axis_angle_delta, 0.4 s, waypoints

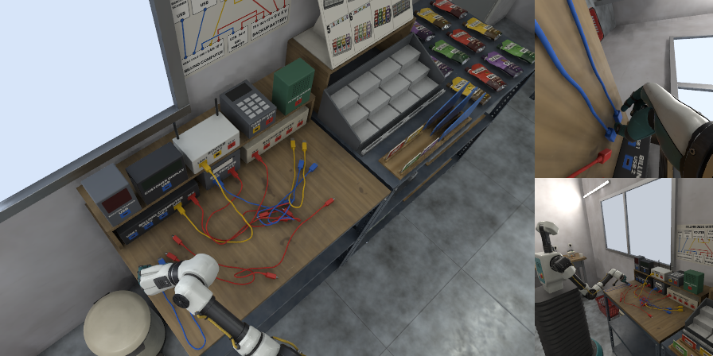R 631 -209 848, 66 -24 -71, 33 94 -1, 14, tips 15 26 124, 15 67 125, 6 44 74, -10 40 66, -22 39 59. Base. Camera 212 -91 1967, 25 -44 -86, -82 -57 5

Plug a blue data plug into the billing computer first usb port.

position: 0.1 0.0 -0.6; gripper: 1.4; thumb: 0.0 -0.1 0.0; index: 0.0 0.0 0.0; middle: -0.1 0.0 0.0; ring: 0.0 0.0 0.0; little: 0.0 0.0 0.0
